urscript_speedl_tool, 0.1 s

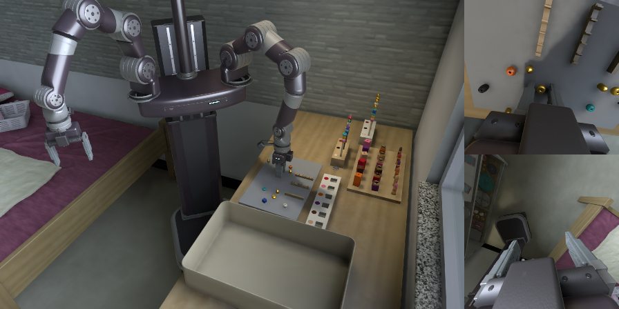R -556 651 900, 0 100 0, -97 0 -26, 94. L 167 931 1129, 0 100 0, -42 0 -91, 29. Base. Camera 951, -3 59 81, 100 4 0

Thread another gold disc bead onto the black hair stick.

speedl(in_tool([0.000, 0.000, 0.000, 0.00, 0.00, 0.00]), a=5) # right
rq_move(0) # right
speedl(in_tool([0.000, 0.000, 0.000, 0.00, 0.00, 0.00]), a=5) # left
rq_move(255) # left
set_base([0.000, 0.000, 0.00])
